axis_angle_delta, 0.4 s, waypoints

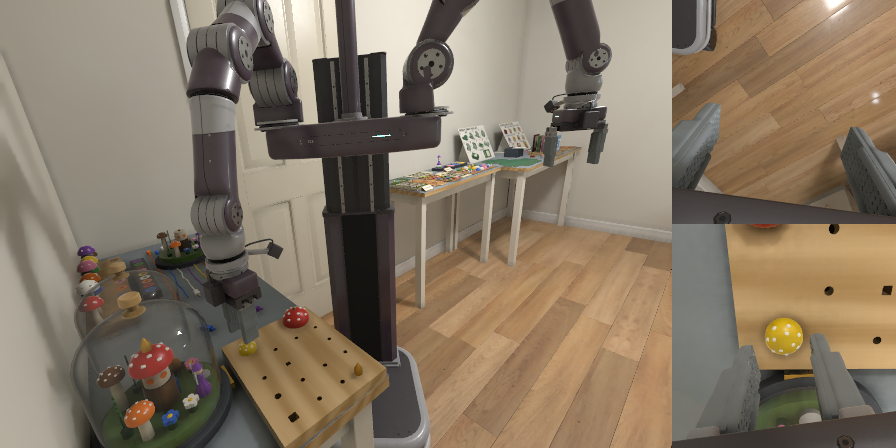R 429 -213 848, 0 0 -100, 60 80 0, 40. L 68 547 1057, 0 0 -100, 0 100 0, 94. Base. Camera 879 25 1199, -94 -10 -32, -8 99 -8

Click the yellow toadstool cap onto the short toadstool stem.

right position: 0.0 0.0 -3.6; rotation: 0.27 -0.83 0.49 0.6
left position: 0.1 0.0 0.0; rotation: 0.96 -0.29 0.04 0.1
base: 0.0 0.0 0.0
